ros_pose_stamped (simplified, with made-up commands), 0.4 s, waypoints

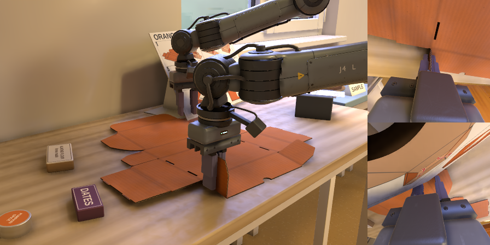R 587 -110 820, -2 1 -100, -83 -55 1, 32. L 434 309 803, 2 -1 -100, -61 -79 0, 7. Base. Camera 325 965 1133, 23 -92 -30, -97 -24 0
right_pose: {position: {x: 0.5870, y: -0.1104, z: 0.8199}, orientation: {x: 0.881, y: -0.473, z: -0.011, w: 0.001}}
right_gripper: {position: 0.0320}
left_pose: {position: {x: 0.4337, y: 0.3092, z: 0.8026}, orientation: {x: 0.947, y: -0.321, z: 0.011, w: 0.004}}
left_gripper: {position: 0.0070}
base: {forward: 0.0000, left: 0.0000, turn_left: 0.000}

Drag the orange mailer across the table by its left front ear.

right_pose: {position: {x: 0.5941, y: -0.1255, z: 0.8186}, orientation: {x: 0.876, y: -0.482, z: 0.001, w: 0.000}}
right_gripper: {position: 0.0300}
left_pose: {position: {x: 0.3892, y: 0.3104, z: 0.7960}, orientation: {x: 0.960, y: -0.280, z: 0.001, w: -0.001}}
left_gripper: {position: 0.0000}
base: {forward: -0.0001, left: -0.0001, turn_left: 0.000}
